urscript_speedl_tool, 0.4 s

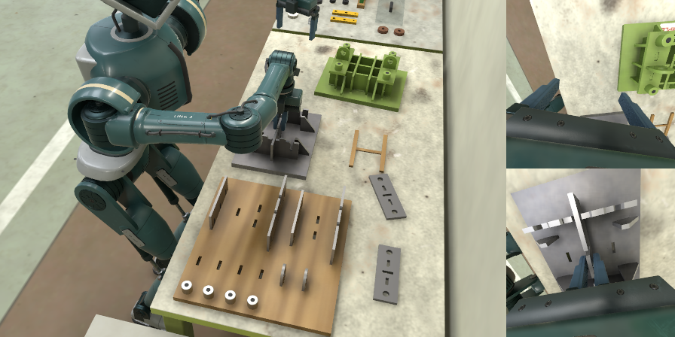R 78 964 1127, 1 100 0, 97 0 -25, 12. L 137 856 1463, 0 100 1, 81 1 -58, 110. Base. Camera 1875, 0 71 70, 100 0 0

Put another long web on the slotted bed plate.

speedl(in_tool([0.000, -0.001, -0.036, 0.00, 0.00, 0.00]), a=5) # right
rq_move(205) # right
speedl(in_tool([0.000, 0.000, 0.000, 0.00, 0.00, 0.00]), a=5) # left
rq_move(0) # left
set_base([0.000, 0.000, 0.000])
